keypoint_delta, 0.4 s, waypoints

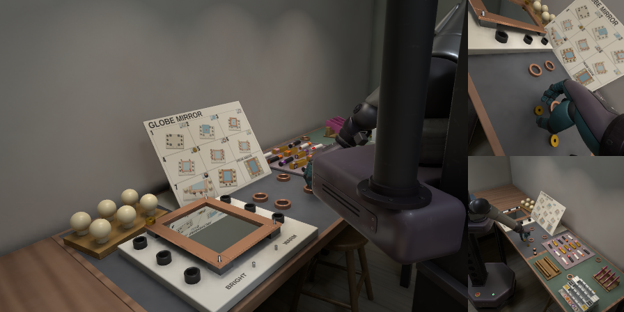R 238 400 901, 0 100 0, -98 0 22, 32, tips 15 23 124, 24 70 125, 6 71 125, -10 40 66, -22 39 60. Base. Camera 436, -2 31 95, 100 6 0

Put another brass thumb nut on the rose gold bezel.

R497521499t500500500i500500500m500499500r500500500l500500500 B500500500
